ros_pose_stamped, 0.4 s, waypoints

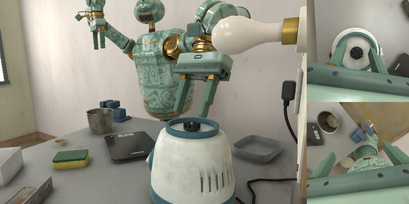R 411 14 379, 0 0 -100, 0 -100 0, 110. L 427 738 209, 44 14 -89, 26 -97 -3, 51. Camera 698 1077 313, -47 -86 -20, -88 48 -3
right_pose: {position: {x: 0.4113, y: 0.0143, z: 0.3785}, orientation: {x: -1.000, y: 0.000, z: 0.001, w: 0.000}}
right_gripper: {position: 0.1100}
left_pose: {position: {x: 0.4267, y: 0.7384, z: 0.2087}, orientation: {x: -0.963, y: -0.125, z: -0.235, w: 0.044}}
left_gripper: {position: 0.0515}

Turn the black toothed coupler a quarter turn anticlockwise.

right_pose: {position: {x: 0.4115, y: 0.0140, z: 0.3784}, orientation: {x: -1.000, y: 0.000, z: 0.001, w: 0.000}}
left_pose: {position: {x: 0.4264, y: 0.7412, z: 0.2054}, orientation: {x: -0.962, y: -0.132, z: -0.237, w: 0.033}}
